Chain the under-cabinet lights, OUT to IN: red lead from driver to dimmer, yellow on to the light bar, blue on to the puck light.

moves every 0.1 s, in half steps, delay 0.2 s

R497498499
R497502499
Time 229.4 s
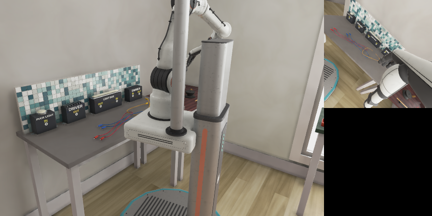C520 R557574619500600500410500543136t521485675i530648677m506649678r482650673l460647646e523478536

R497510499e500512500
R497522499e500524500
R497530499e499534498
R497538499e500538500
R497548499e501542502
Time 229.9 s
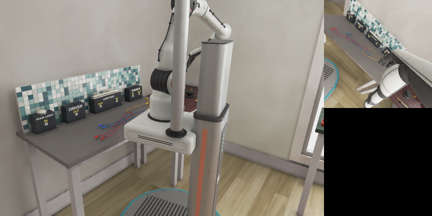C520 R557578619500600500410500543136t521485675i530648677m506649678r482650673l460647646e523482536

R497552499e503544501
R497546499e500544500
R499542498e500542500
R499538498e500540500
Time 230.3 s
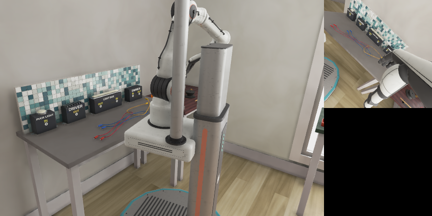C520 R557588619500600500410500543136t521485675i530648677m506649678r482650673l460647646e523492536

R497538499e500540500
R497536499e499540498
R497538499e500540500
R497542499e500540500
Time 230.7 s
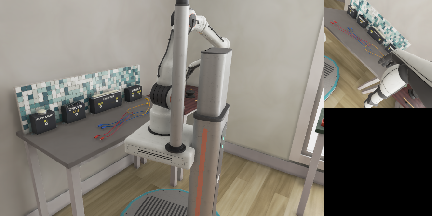C520 R557597619500600500410500543136t521485675i530648677m506649678r482650673l460647646e523500536

R498538501e500540500
R498538501e500542500
R499538498e499540498
R499542498e500540500
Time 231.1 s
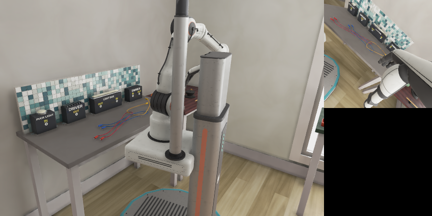C520 R557606619500600500410500543136t521485675i530648677m506649678r482650673l460647646e524509536

R497536499e500538500
R497536499e499538498
R497536499e499540498
R497540499e500542500
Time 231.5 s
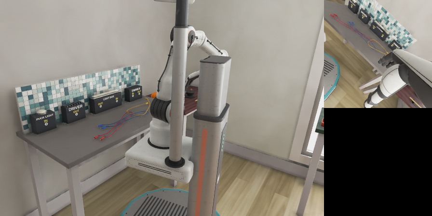C520 R557615619500600500410500543136t521485675i530648677m506649678r482650673l460647646e523518536

R497534499e499540498
R499526498e497538497
R500512500e497524499
hold
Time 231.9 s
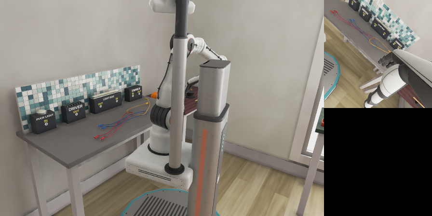C520 R557623619500600500410500543136t521485675i530648677m506649678r482650673l460647646e523527536

hold
hold
hold
R497500499
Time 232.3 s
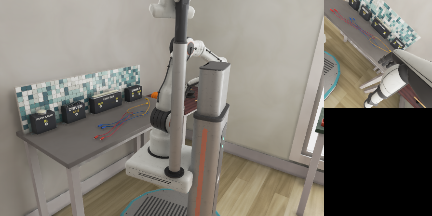C520 R557624619500600500410500543136t521485675i530648677m506649678r482650673l460647646e523528536

hold
Ri498500500m500482499r500493501l500499500
Ri495500500m500444485r500461498l502479508
Ri493500499m502422452r502417467l507436502
Ri494500499m503440433r503421431l510414467
Rm503474449r502458430l506438435
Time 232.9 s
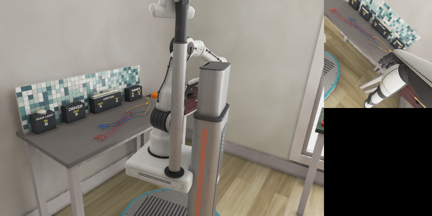C520 R557624619500600500410500543120t521485675i526648677m505605669r482619672l462631652e523528536

Rl502479443
Rm500499494r501501488l500500473
Rm500500498r501500497l502500495
Rr501500498l501500497
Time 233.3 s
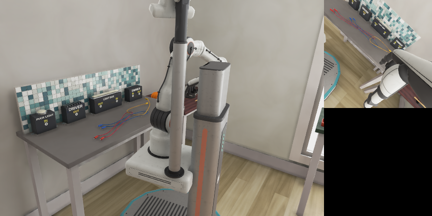C520 R557624619500600500410500543099t521484675i522648676m509562607r485556597l469554589e523528536

B499500499
B492497492
Rl500501499 B479491480
B464485467
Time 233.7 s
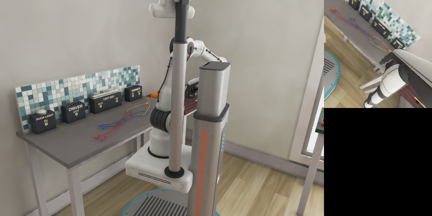C520 R558624618500600500410500543099t521484675i522648676m509562605r486557594l470555585e525528536

B454482458
B449481453
B452482454
B460485461
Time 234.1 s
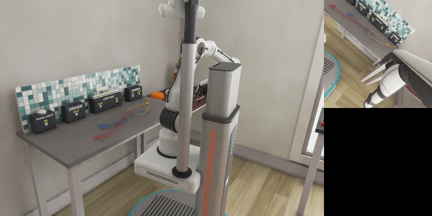C520 R586624612500600500415500552099t521484675i522648676m509562605r486557594l469556584e547528533

B472489473
B487495487
hold
hold
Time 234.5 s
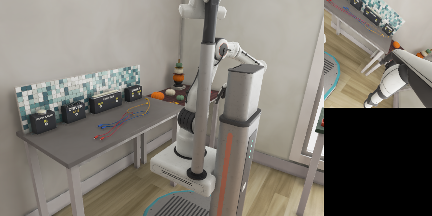C520 R614624603499600500421499561099t521484675i521648676m509562605r486557594l469556584e564528529

hold
hold
hold
hold
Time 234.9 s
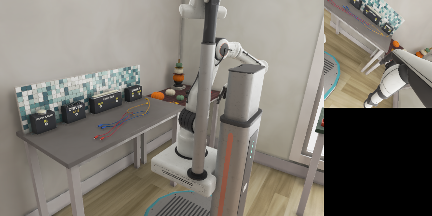C520 R613624603500600500421500561099t521484675i521648676m509562605r486557594l469556584e563528529

hold
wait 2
R496498499i500498501
R487500498t500506501i500487502
R473502497498500501500t500511501i500481502
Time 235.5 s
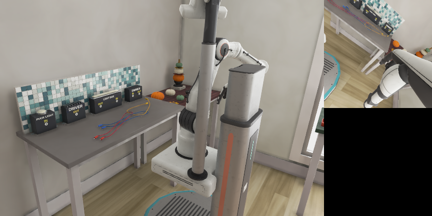C520 R613624603500600500421500561099t521484675i521648676m509562605r486557594l469556584e563527529

R449502494496498501500t500512501
R428502494496496501500t500513500i500489500
R407504490497496503500t500512500i500488500
R399506489495496504500t500512500i500488500
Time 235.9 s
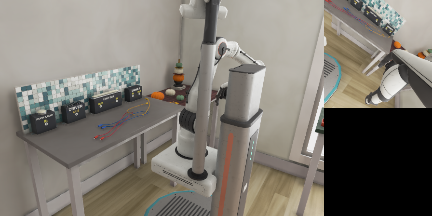C520 R603625602499600498420501560074t522499677i522628678m509562605r486557594l469556584e557526526

R394506488493496505500t500512500i500489497
R392506489493496505500t500512500i500488488
R392506489496496506500t500510499i501488481
R392506489496496506500t500509493i502489483
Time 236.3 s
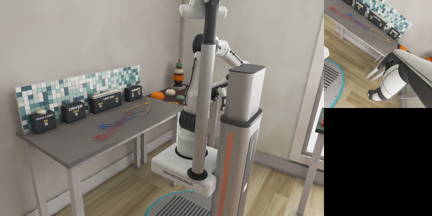C520 R581626599498600493418502557050t522515677i522610673m509562605r486557594l469556584e546523519

R394506488494496506500t500510486i502490491
R392506489494496506500t500507486i501490497
R392506489496496506500t500505489i500495500
R392506489496498506500t502508491i501495500
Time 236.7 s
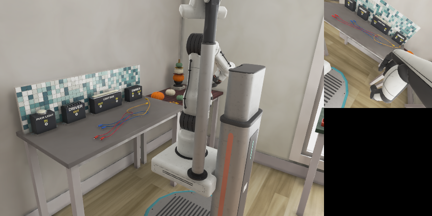C520 R557628597495599488416502554029t522528664i524595656m509562605r486557594l469556584e539523511

R394506488496498506500t502511494i500495500
R395504486496496506500t502510497i501495500
R394504482494496508500t501507499
R397506479494496508500t500502500i500499500
